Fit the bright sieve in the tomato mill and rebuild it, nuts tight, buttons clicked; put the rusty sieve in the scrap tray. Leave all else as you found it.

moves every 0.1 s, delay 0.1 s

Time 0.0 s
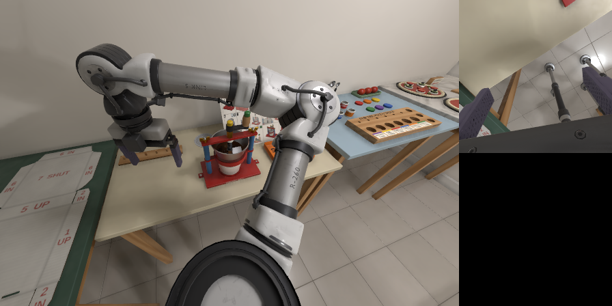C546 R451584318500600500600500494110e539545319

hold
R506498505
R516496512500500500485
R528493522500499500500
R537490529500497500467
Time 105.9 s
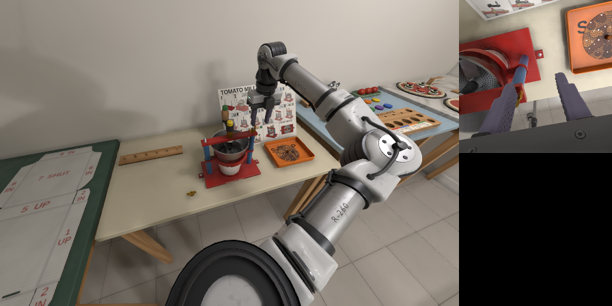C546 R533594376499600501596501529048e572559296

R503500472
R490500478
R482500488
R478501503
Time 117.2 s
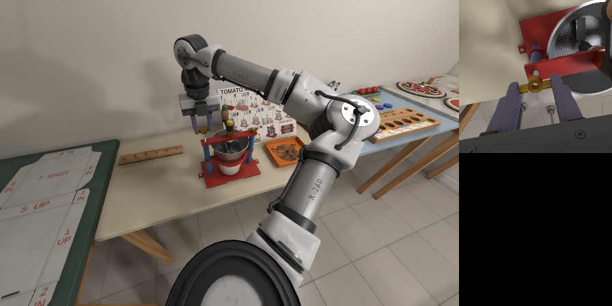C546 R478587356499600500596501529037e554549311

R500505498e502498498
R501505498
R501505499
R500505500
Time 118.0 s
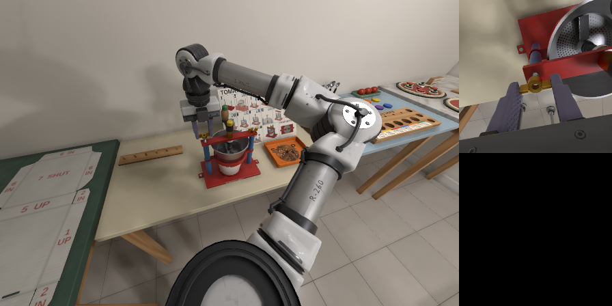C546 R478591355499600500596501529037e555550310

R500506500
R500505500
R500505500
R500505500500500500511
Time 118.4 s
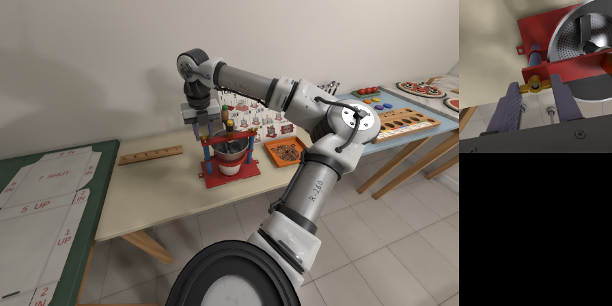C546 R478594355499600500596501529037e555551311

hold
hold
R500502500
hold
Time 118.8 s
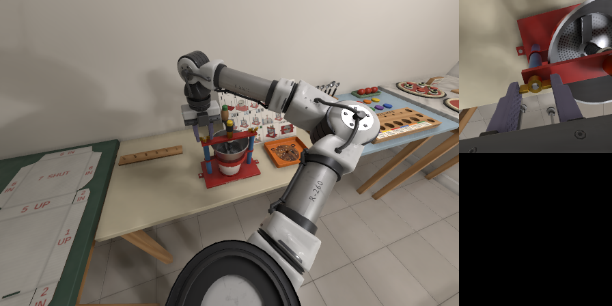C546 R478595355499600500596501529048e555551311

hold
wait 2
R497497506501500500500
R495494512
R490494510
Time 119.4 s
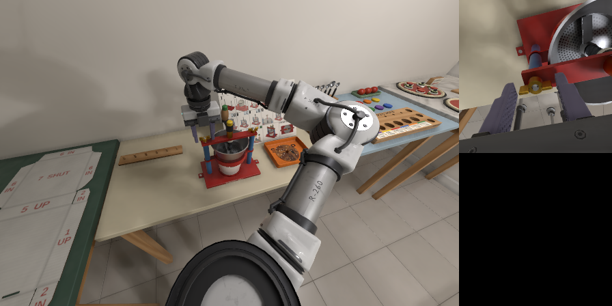C546 R477594357499600501596501529048e554551312

R488496502
R494498491
R502499483
R504500477
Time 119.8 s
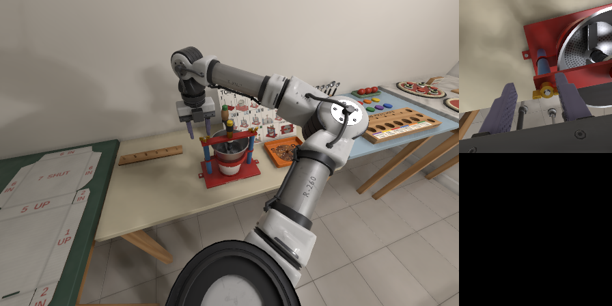C546 R474593357499600501596500529048e553550312

R499500474
R490501480
R483501489500500500500
R479500503
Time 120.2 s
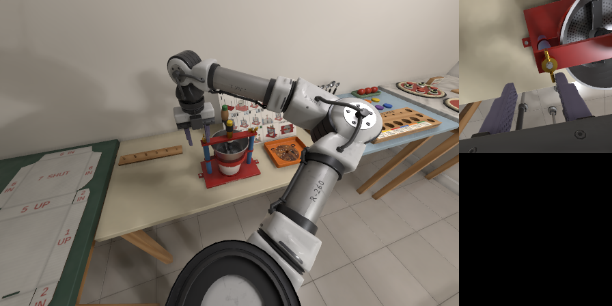C546 R473593348499600501596500529048e553549311

R480500515
R488500525
R498500528
R510500522
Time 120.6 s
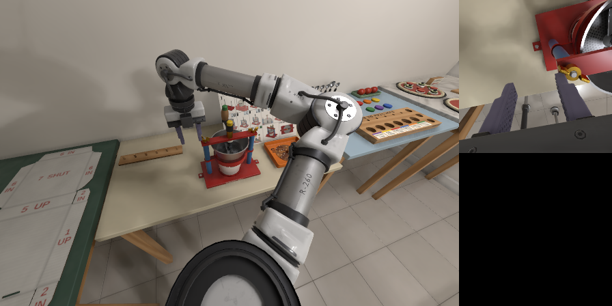C546 R467593356499600501596500529048e547549316

R519500511
R523501496
R521501485e520498484
R513501476
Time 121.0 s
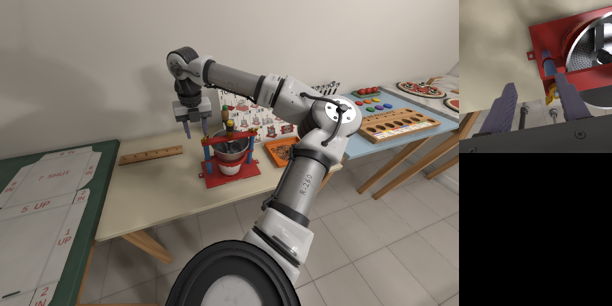C546 R473593357499600501596501529047e553550312

R502500472
R490500478
R481500489
R478500503
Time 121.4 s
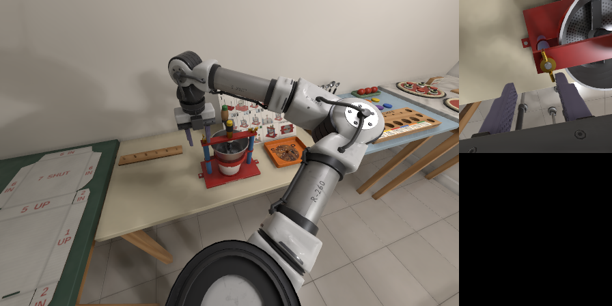C546 R473593348499600501596500530048e554549311

R480500515
R488500524
R498501527
R510501522
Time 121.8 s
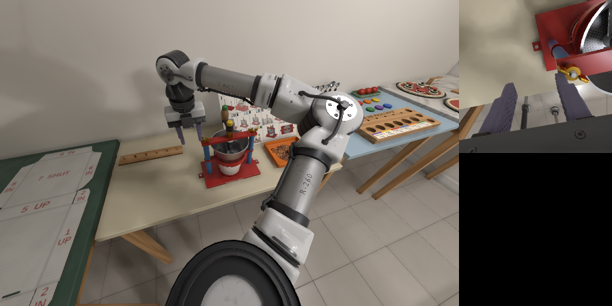C546 R467593354499600501596500529048e547549316

R519500512
R522500497
R521500486
R513501476
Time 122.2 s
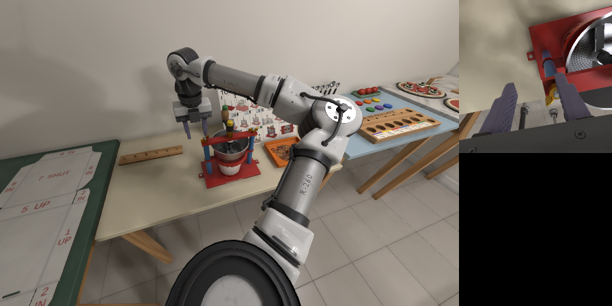C546 R474593356499600501596501530048e553550312

R503501472
R491501477e499493496
R482500488
R478500502
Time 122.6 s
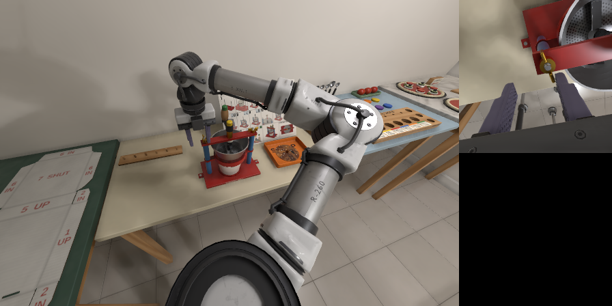C546 R472593348499600501596500530048e554548310

R479499514
R487500524
R497500527
R509501523
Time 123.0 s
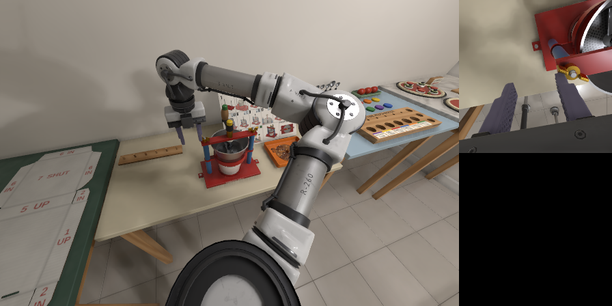C546 R467593356499600501596500529048e547548316

R518500513
R522500498
R521500486
R513501476
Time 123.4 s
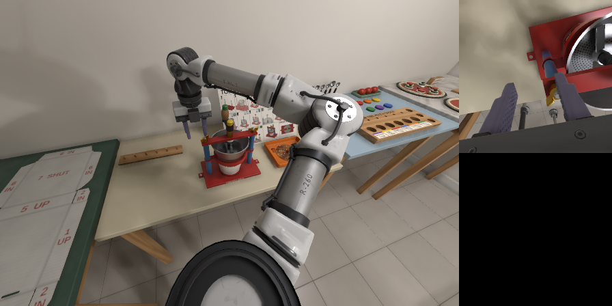C546 R474593356499600501596501529048e553549312

R503501472
R491500477
R483500487
R478500502
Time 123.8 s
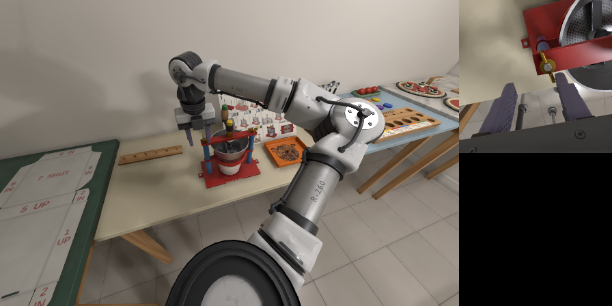C546 R473593348499600501596500529048e554548311

R479500514
R487500524
R497500526
R507500522
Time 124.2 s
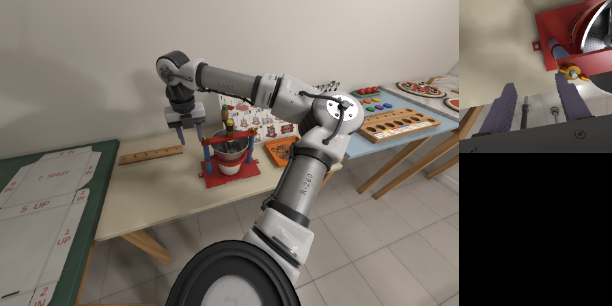C546 R467593354499600501596500529048e547549316

R514500513e506500496
R516500506
R516500503
R512501498
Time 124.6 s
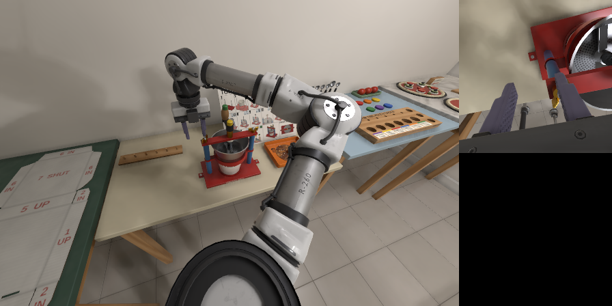C546 R471594359499600501596501529047e550549314

R509500495
R506500493
R505500493
R504500493
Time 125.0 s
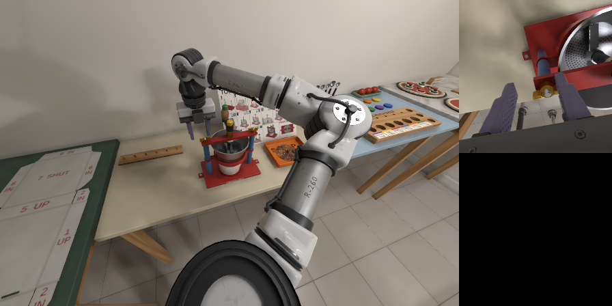C546 R475594357499600502595501530047e553549312

R503500492
hold
hold
R503500494
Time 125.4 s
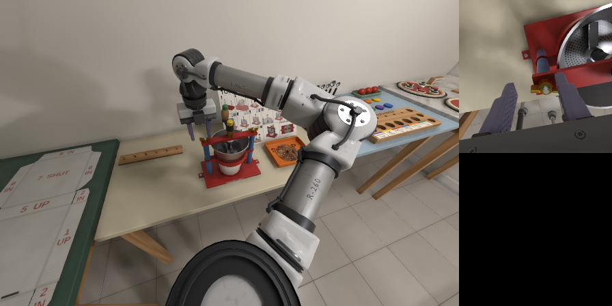C546 R475594357498600503595501530047e554549311

hold
hold
R501498500
R501494506
R502484508
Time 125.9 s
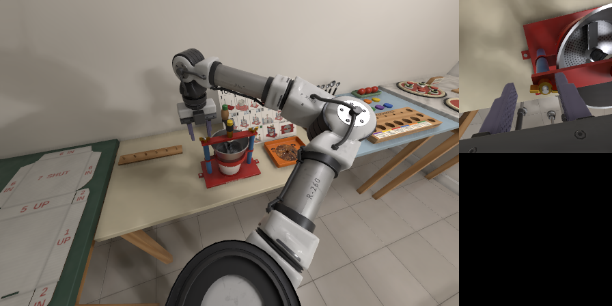C546 R475593358499600502595501530048e553549312

R505476507
R514467508
R523462512
R528460517
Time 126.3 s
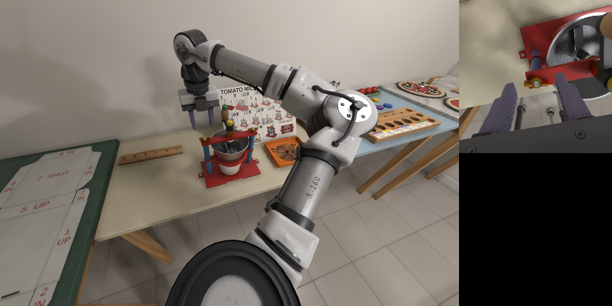C546 R482579362499600501596501530048e552545310

R529463520
R528474526
R526486530
R521497529
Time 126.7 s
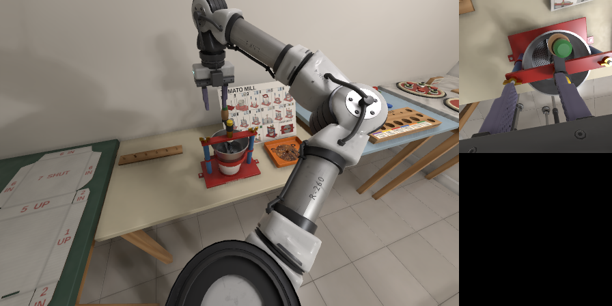C546 R491569371499600501596501530048e551543310

R516503524
R509504514
R503502506
hold
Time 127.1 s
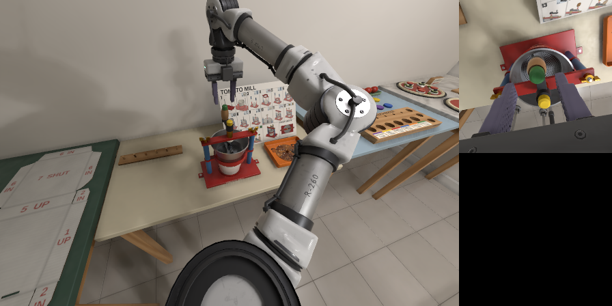C546 R496570378499600501596501530048e550544312

hold
hold
R501509500500500499497e503500498
R502519501500500499496
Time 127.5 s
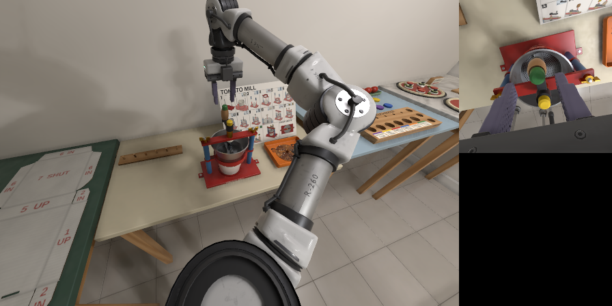C546 R496571378499600501596500530048e550544311

R502524501
R501522501
R500518500
R500515500
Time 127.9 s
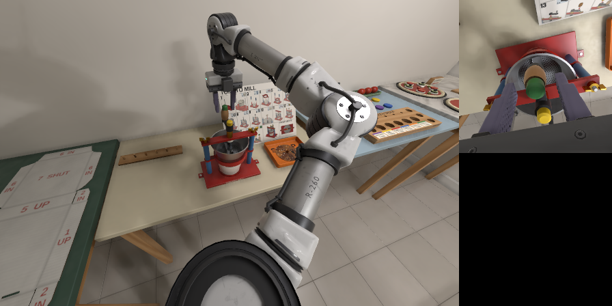C546 R496580378500600501596500529048e552548312

R500509500
hold
hold
R500500499500500500480
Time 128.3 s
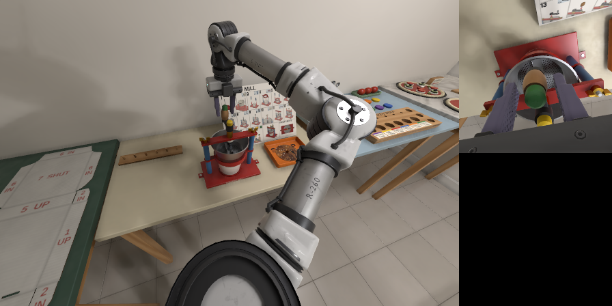C546 R496582378500600501596500529044e553549312

hold
R500500500
hold
hold
R500500500500500500495
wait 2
R507500501
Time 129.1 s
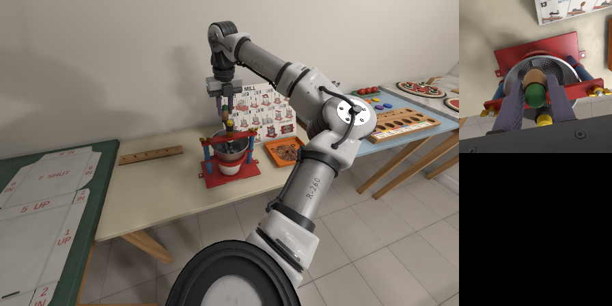C546 R496583378500600501596500529028e553549312

R515500502
R522500500
R525500497
R526500492
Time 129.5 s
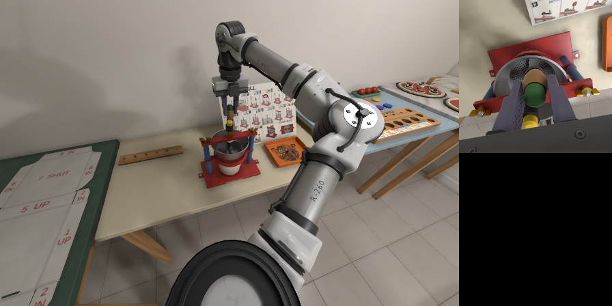C546 R505582377500600501596500529028e557550309

R526500488
R523500484
R519501482
R514501481
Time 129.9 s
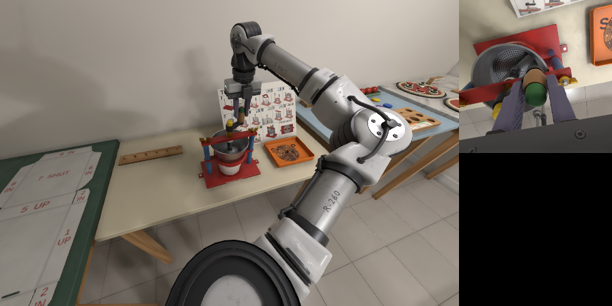C546 R513582372500600501596500529028e564550302

R510501483500500500514
R505501490
hold
hold
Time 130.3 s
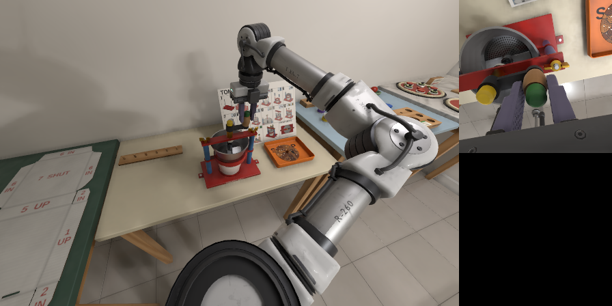C546 R516583367500600502596500529039e568551298

R500500500
hold
hold
hold
R499490500
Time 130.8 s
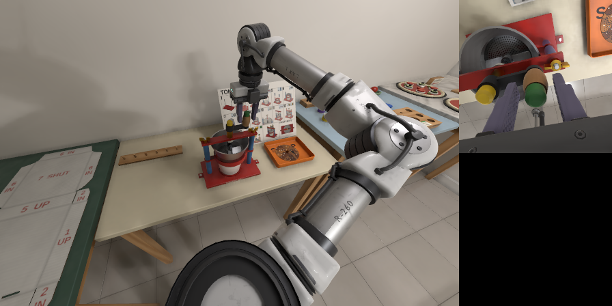C546 R516583367500600501596500529042e568551298

R500479500
R501469499
R504466496499500500531
R510469492
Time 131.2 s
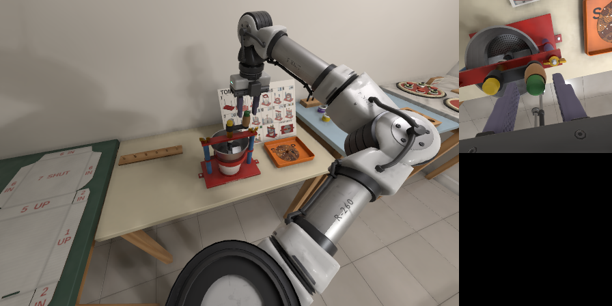C546 R516572367500600501596500529042e565546297

R517475487500500500540e504487484
R526481482500500500540
R531484480500500500540
R528488482500500500540
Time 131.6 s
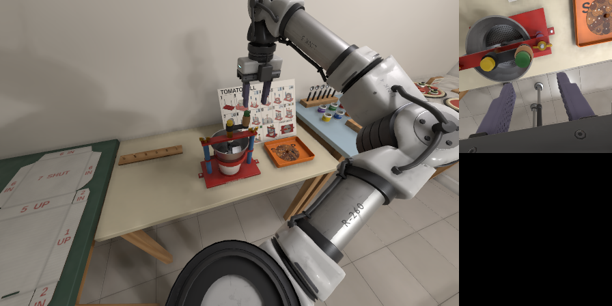C546 R525563360499600501596500530073e569542290

R521492486500500500527
R511495492
R505498497
hold
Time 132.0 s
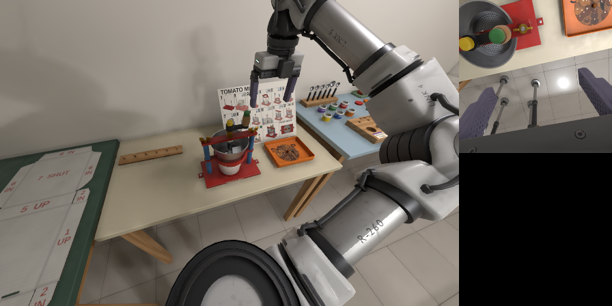C546 R531560356499600501596500530100e571542285

hold
hold
hold
hold
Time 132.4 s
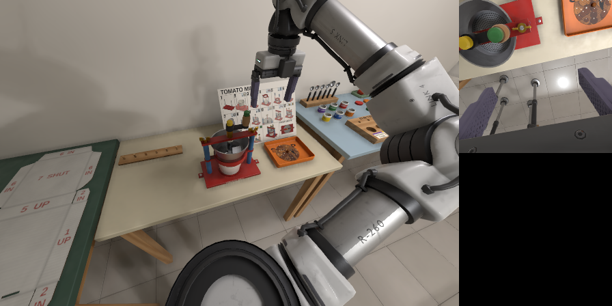C546 R531560356499600501596500530100e571542285

hold
hold
hold
hold
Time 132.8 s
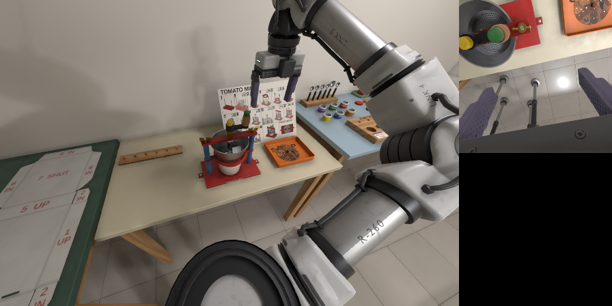C546 R531560356499600501596500530100e571542285

done
